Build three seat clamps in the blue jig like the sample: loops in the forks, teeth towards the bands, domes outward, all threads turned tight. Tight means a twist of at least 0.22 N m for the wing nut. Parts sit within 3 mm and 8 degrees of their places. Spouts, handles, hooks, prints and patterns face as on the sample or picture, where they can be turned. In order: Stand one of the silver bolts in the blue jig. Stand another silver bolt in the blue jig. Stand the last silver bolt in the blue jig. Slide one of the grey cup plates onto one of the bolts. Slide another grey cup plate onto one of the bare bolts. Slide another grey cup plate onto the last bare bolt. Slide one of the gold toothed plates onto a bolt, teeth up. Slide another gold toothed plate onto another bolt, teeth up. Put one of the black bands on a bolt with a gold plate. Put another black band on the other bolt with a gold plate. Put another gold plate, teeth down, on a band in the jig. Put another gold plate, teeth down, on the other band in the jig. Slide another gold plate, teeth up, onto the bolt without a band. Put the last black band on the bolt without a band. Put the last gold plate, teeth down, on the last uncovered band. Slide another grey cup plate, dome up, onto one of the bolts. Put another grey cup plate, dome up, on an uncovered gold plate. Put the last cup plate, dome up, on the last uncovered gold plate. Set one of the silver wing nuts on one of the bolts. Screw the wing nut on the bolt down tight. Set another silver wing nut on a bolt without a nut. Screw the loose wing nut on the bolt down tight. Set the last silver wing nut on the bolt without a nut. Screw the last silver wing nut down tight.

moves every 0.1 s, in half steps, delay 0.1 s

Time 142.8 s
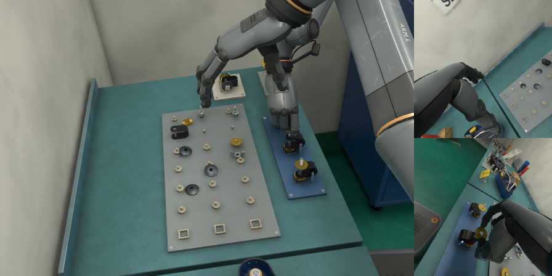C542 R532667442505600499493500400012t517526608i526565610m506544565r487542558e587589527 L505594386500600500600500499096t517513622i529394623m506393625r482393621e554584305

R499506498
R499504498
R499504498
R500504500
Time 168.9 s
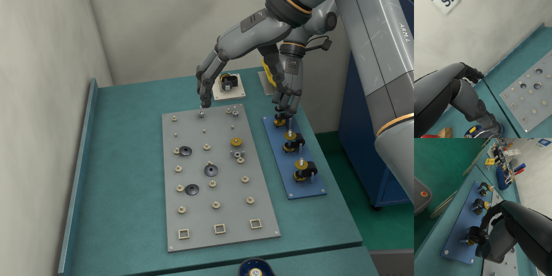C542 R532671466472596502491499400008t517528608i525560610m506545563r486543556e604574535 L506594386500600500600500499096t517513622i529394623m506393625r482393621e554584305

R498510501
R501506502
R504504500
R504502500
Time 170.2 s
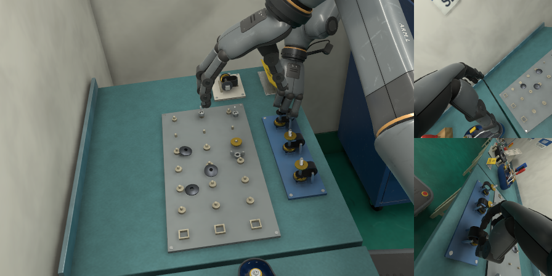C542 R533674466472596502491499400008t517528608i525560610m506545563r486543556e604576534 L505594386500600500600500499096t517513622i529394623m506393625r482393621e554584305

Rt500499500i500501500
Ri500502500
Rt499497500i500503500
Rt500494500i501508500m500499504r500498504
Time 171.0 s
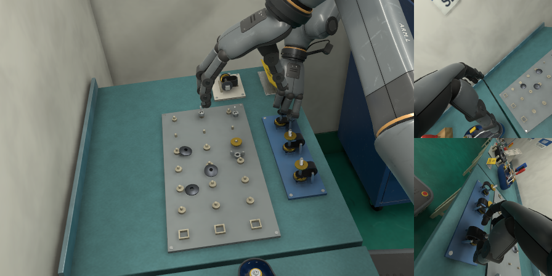C542 R533673466472596502491499400022t517519608i526573609m506543571r487540563e604576534 L505594386500600500600500499096t517513622i529394623m506393625r482393621e554584305

hold
Rr500500502
Rm500500502
Rm500500502
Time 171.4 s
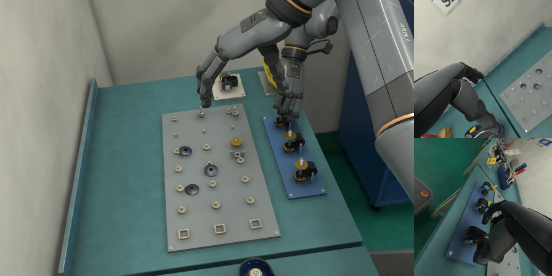C542 R533673466472596502491499400022t517520607i526573609m506544574r487540567e604576534 L506594386500600500600500499096t517513622i529394623m506393625r482393621e554584305

R500500500
R493486500
R482472497502498499500
R452472488502488496500
R429482476505478492500
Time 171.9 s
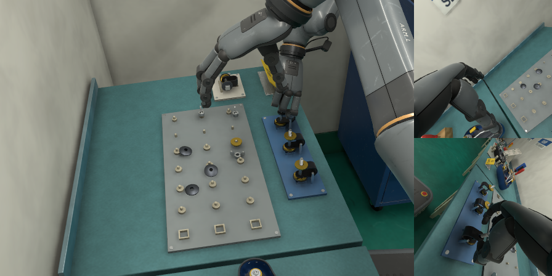C542 R531670466473596502492500400022t517520607i526573609m506544576r487540567e601576534 L506594386500600500600500499096t517513622i529394623m506393625r482393621e554584305

R426498468505470490500m500500499
R436510465506464487500
R443514465506462487500
R445512466506462487500
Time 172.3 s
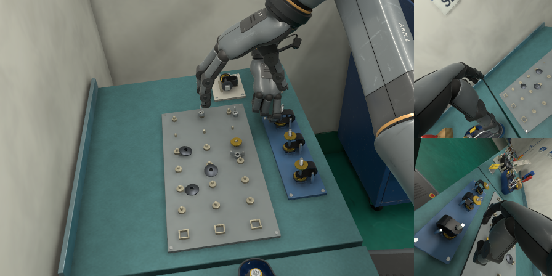C542 R516670459480598500516504401022t517520607i526573609m506544575r487540567e585589527 L505594386500600500600500499096t517513622i529394623m506393625r482393621e554584305

R448514466503464486500
R447514465503464486500
R444516464503464486500
R439516463502466485500
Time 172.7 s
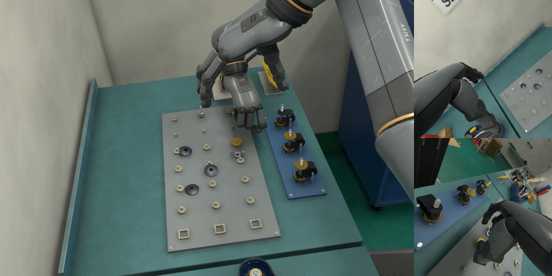C542 R505673451491600499543503410022t517520607i526573609m506544575r487540567e566598512 L506594386500600500600500499096t517513622i529394623m506393625r482393621e554584305

R448514466501474487500
R461510475502482492500
R481506488
hold
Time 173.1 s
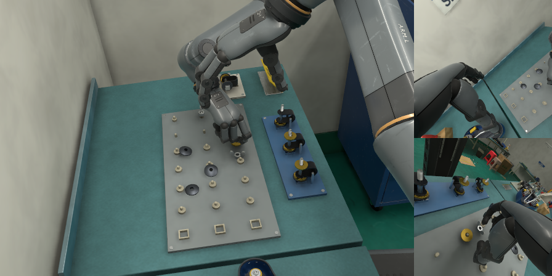C542 R495676445500600499559499419022t517520607i526573609m506544575r487540567e554599497 L505594385500600500600500499096t517513622i529394623m506393625r482393621e554584305

hold
hold
hold
hold
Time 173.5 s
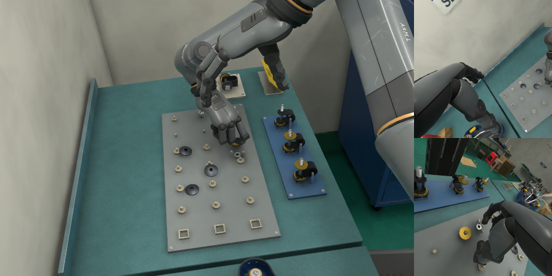C542 R495676445499600499558500419022t517520607i526573609m506544575r487540567e555599497 L506594386500600500600500498096t517513622i529394623m506393625r482393621e554584305

R510508508e504496510
R519516519
R524524523
R521530518499500498500
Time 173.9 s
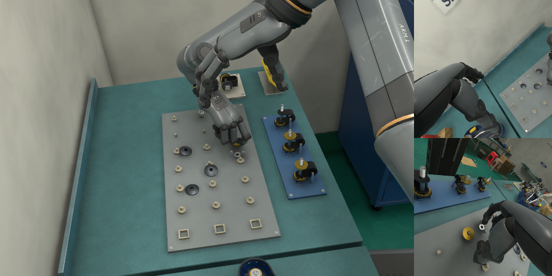C542 R498678447499600499558500419022t517520607i526573609m506544575r487540567e557600500 L505594386500600500600500499096t517513622i529394623m506393625r482393621e554584305

R514528510
R504522502
R500512500
hold
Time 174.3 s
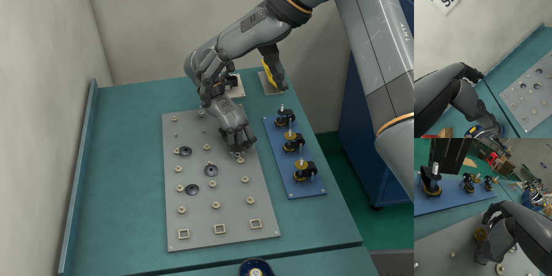C542 R500683449500600499558499419022t517520607i526573609m506544575r487540567e558601499 L505594386500600500600500499096t517513622i529394623m506393625r482393621e554584305

hold
Rt501502500i500497500
R500500500t500505500i499495500
hold
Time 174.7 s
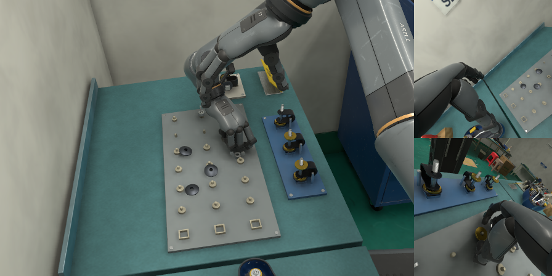C542 R500684449500600499558499419020t517521607i526571609m506544575r487540567e558602499 L505594386500600500600500499096t517513622i529394623m506393625r482393621e554584305

Ri500495500
Rt500502500i499495500
Ri499495500
Ri500498500
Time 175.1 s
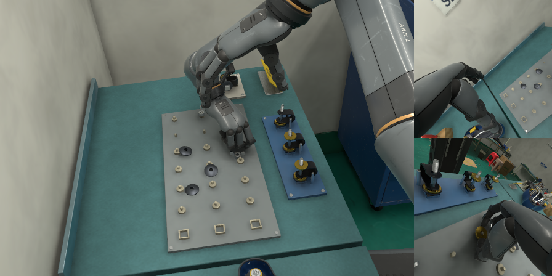C542 R500684449500600499558499419013t517525607i526565609m506544575r487540567e557602499 L505594386500600500600500499096t517513622i529394623m506393625r482393621e554584305

Ri500499499r500500499
Rt501503499i500497498m500500497r500500497
hold
Rt501503499i500495499m500500497r500500497
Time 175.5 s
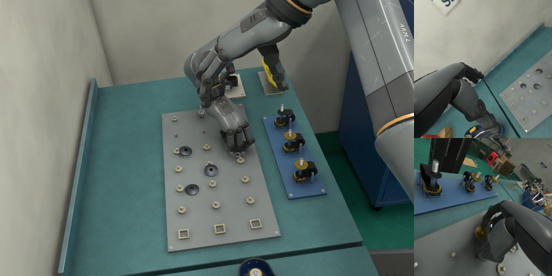C542 R500683449500600499558499419013t517525608i526565609m506544572r487540564e557602499 L505594386500600500600500499096t517513622i529394623m506393625r482393621e554584305

Rt500503499m500500497r500500497
Rm500500497r500500497
R500500500m500500497r500500497
R500492500
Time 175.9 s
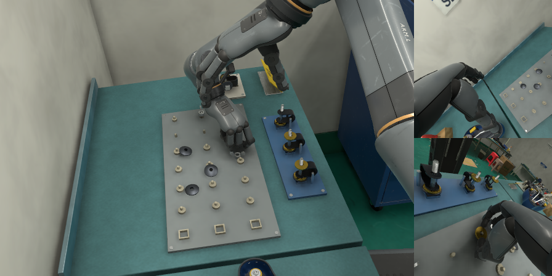C542 R500683449500600499558499419012t517526608i526565610m506544569r487540561e557602499 L506594386500600500600500499096t517513622i529394623m506393625r482393621e554584305

R501482502500502500500m500500497r500501498
R505468504500506500500
R514460510501514502500
R533462522500528504500
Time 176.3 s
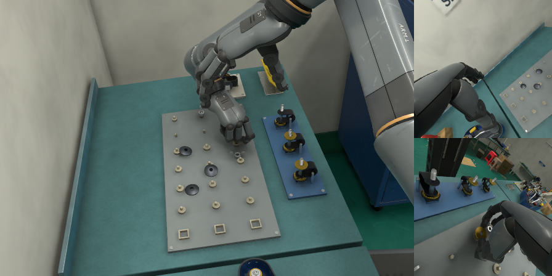C542 R501677450499600499554500416012t517526608i526565610m506544566r487541559e560599504 L505594386500600500600500499096t517513622i529394623m506393625r482393621e554584305

R552464534499542506500
R559468538496550505500e590462590
R556470536494550506500e589452579
R556470536494550506500
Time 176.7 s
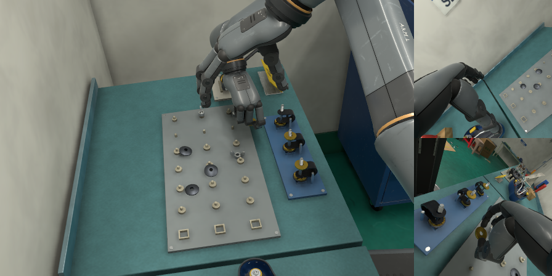C542 R512670458494600498523500403012t517526608i526565610m506544566r487541559e578592523 L506594386500600500600500498096t517513622i529394623m506393625r482393621e555584305

R557470535496548505500
R551474529498538504500
R541480524497526502500
R523488514
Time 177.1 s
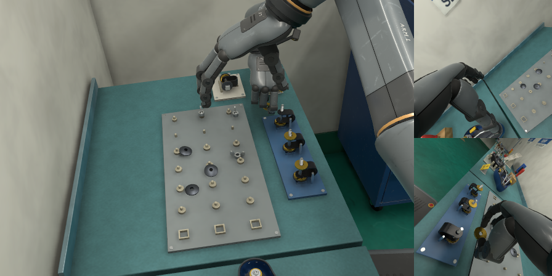C542 R523665464490600498494498400012t517526608i526564610m506544566r487541559e594579532 L506594386500600500600500498096t517513622i529394623m506393625r482393621e555584305

R508496505498504501500
R500502500500500500500
hold
hold
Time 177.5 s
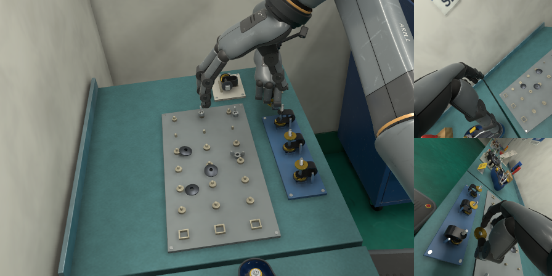C542 R523665465490599498492497400012t517526608i526564610m506544566r487541559e595578533 L505594386500600500600500499096t517513622i529394623m506393625r482393621e555584305

R515500502502500492500
R529504505505500485500
R532508506504500483500
R527510505505500485500
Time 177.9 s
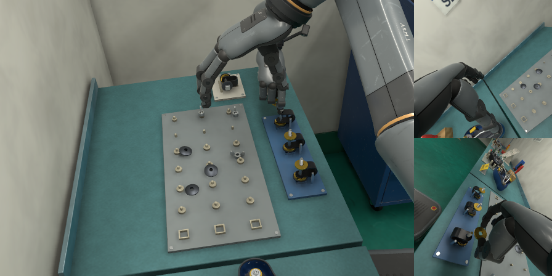C542 R528665466498600500492500400012t517526608i526564610m506544566r487541559e595577533 L505594386500600500600500499096t517513622i529394623m506393625r482393621e555584305

R514508503504500491500
R504506500
R499506498
R499506498
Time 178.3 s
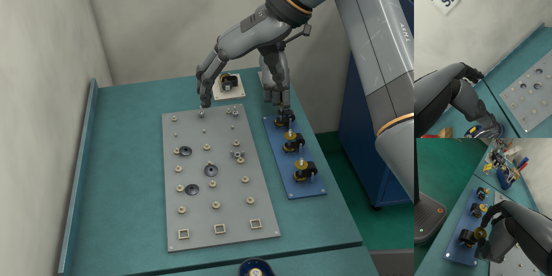C542 R530667466503600501492502400012t517526608i526564610m506544566r487541559e595578532 L505594386500600500600500499096t517513622i529394623m506393625r482393621e555584305

R499504498
R499504498
R500504500
R500504500
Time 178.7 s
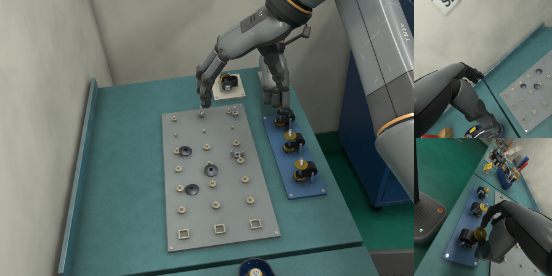C542 R530668466503600501492502400012t517526608i526564610m506544566r487541559e594579532 L505594386500600500600500499096t517513622i529394623m506393625r482393621e555584305

hold
R500500500
hold
hold
R498510501
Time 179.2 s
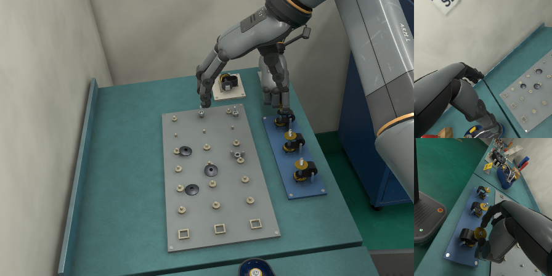C542 R530668466502600501492502400012t517526608i526564610m506544566r487541559e594579532 L505594386500600500600500499096t517513622i529394623m506393625r482393621e555584305

R497520499
R497522499
R497518499499500498500
R494510499500500493500
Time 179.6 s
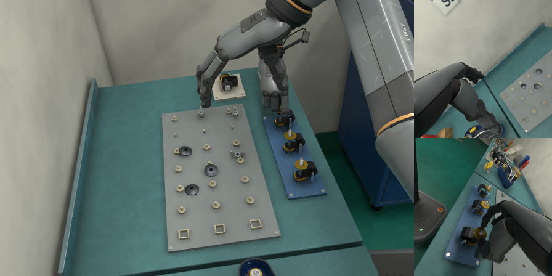C542 R529672466503600501492502400012t517526608i526564610m506544566r487541559e593582531 L505594386500600500600500499096t517513622i529394623m506393625r482393621e555584305

R494504499501500487500
R494502499503500489500
hold
R500500500
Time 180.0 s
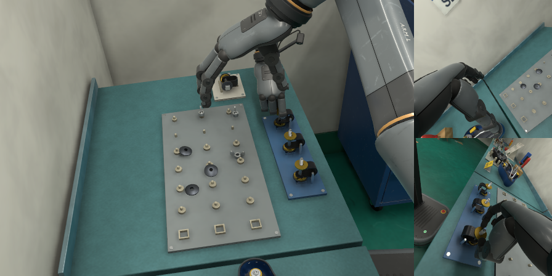C542 R529673466510599502492503400012t517526608i526564610m506544566r487541559e591585530 L505594386500600500600500499096t517513622i529394623m506393625r482393621e555584305

hold
hold
Rt500502499i500497498r500501499
Rt500501500i500499500r500500499
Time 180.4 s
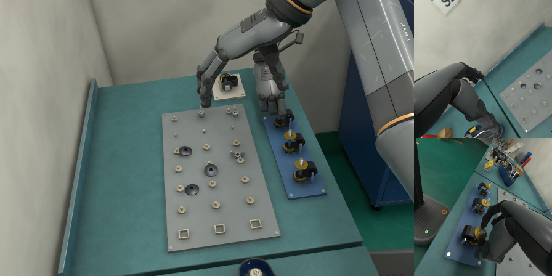C542 R529673466510599502492503400012t517526608i526564610m506544566r487541559e591585530 L506594386500600500600500499096t517513622i529394623m506393625r482393621e555584305

Rt500499500i500501500r500499500
Rt500498500i500502500r500499501
Rt500497500i500503500
Rt500495500i500507500m500500503r500500503
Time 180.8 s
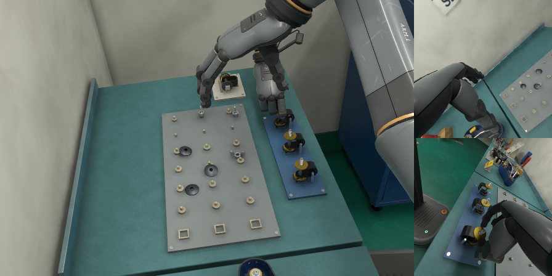C542 R529673466510599502492503400013t517525608i526565609m506544566r487541558e591585530 L505594386500600500600500499096t517513622i529394623m506393625r482393621e555584305

R500500500t500492500i501509500m500500506r500500505
Rt501495500m500500506r500499505
Rt500498500m500500505r500500504
Rm500500503r500500503
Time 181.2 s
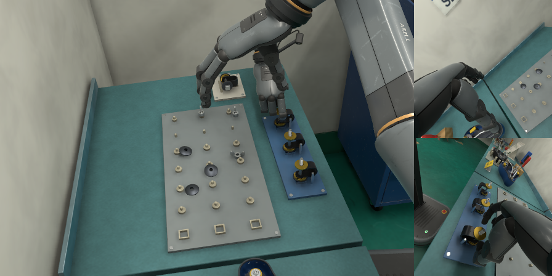C542 R529673466510599502492503400025t517517608i526574610m506544571r487540563e591585530 L505594386500600500600500499096t517513622i529394623m506393625r482393621e555584305

Rm500500502
hold
R497494499m500500501
R492480498
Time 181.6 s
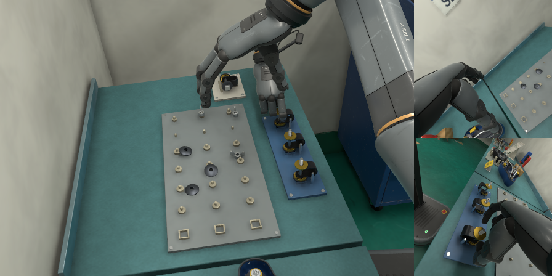C542 R529673466510599502492503400025t517518608i527575610m506544575r487540566e591584530 L505594386500600500600500499096t517513622i529394623m506393625r482393621e555584305

R476468496
R445472492499500503500
R417484484500500507500
R403498473500500512500e442532468
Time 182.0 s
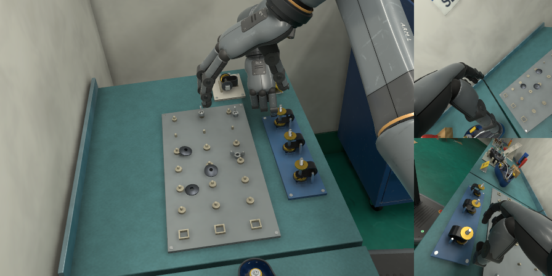C542 R518667464507600502492502400025t517518608i527575610m506544575r487540566e585587528 L506594386500600500600500499096t517513622i529394623m506393625r482393621e555584305

R400510468500500514500e441534462
R402516467499498517500e444538455
R402516467501498521500e447534453
R403516469499500522500e448530450
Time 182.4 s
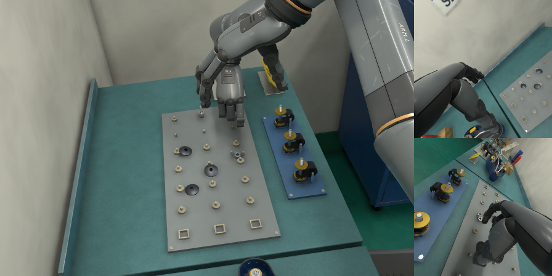C542 R496670457496600502493502400025t517518608i527575610m506544575r487540566e572594518 L505594386500600500600500499096t517513622i529394623m506393625r482393621e554584305

R402516467499500522500
R400516468499500522500
R402516467500500519500
R405516470501500516500
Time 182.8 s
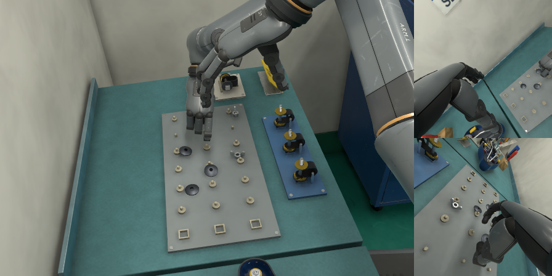C542 R475673450482598501493500400025t517518608i527575610m506544575r487540566e561600505 L505594386500600500600500499096t517513622i529394623m506393625r482393621e554584305

R414514471500500514500
R433510480500500512500
R457506487
R479504497
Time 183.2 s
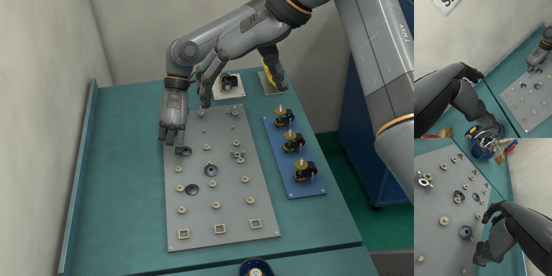C542 R460676445476597501494500400025t517518608i527575610m506544575r487540566e551601490 L505594386500600500600500499096t517513622i529394623m506393625r482393621e554584305

hold
R501500502
hold
R506502501499500503500
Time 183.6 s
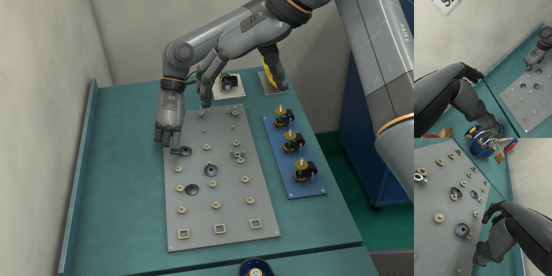C542 R459676445475597501494500400025t517518608i527575610m506544575r487540566e551600489 L505594386500600500600500499096t517513622i529394623m506393625r482393621e554584305

R520510502498500504500
R533518503496500505500
R538526504496500505500e531514535
R533530503496498505500e524512523
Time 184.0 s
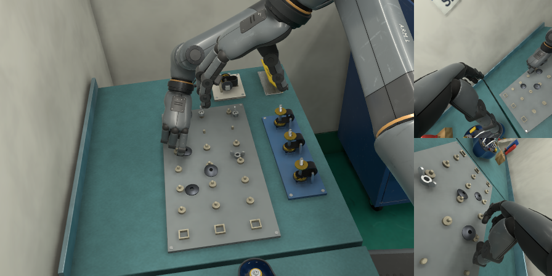C542 R465679446472596499494497400025t517518608i527575610m506544575r487540566e556603496 L505594386500600500600500498096t517513622i529394623m506393625r482393621e554584305

R514528500
R500524500498500501500
R494512499
R499504498
